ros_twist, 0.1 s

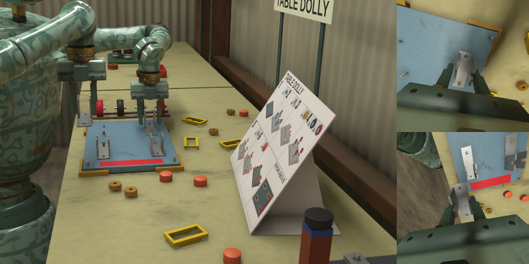R 446 -173 165, 0 0 -100, 87 50 0, 34. L 476 135 47, 0 0 -100, 87 50 0, 45. Base. Camera 1071 -1131 495, -31 89 -33, 94 33 2

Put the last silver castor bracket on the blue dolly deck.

right_twist: {linear: {x: -0.014, y: 0.037, z: -0.011}, angular: {x: 0.00, y: 0.00, z: 0.00}}
right_gripper: {position: 0.023}
left_twist: {linear: {x: 0.003, y: 0.004, z: 0.036}, angular: {x: 0.00, y: 0.00, z: 0.00}}
left_gripper: {position: 0.045}
cmd_vel: {linear: {x: 0.000, y: 0.000}, angular: {z: 0.00}}
